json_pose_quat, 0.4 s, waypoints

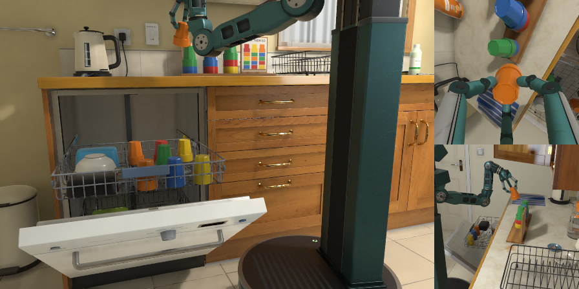R 423 -405 1112, 18 -47 -86, 7 88 -47, 44, tips 0 -30 152, 25 15 152, -27 16 152. Base. Camera 440 983 890, -10 -98 -19, -99 11 -1
{"arm": {"position": [0.423, -0.405, 1.112], "rotation": [0.095, 0.012, 0.965, -0.244], "gripper": 0.044, "thumb": [0.000, -0.030, 0.152], "index": [0.025, 0.015, 0.152], "middle": [-0.027, 0.016, 0.152]}, "base": [0.000, 0.000, 0.000]}

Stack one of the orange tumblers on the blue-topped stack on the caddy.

{"arm": {"position": [0.352, -0.495, 1.148], "rotation": [0.058, 0.041, 0.978, -0.194], "gripper": 0.029, "thumb": [0.000, -0.020, 0.148], "index": [0.012, 0.008, 0.148], "middle": [-0.015, 0.008, 0.147]}, "base": [0.000, 0.000, -0.001]}
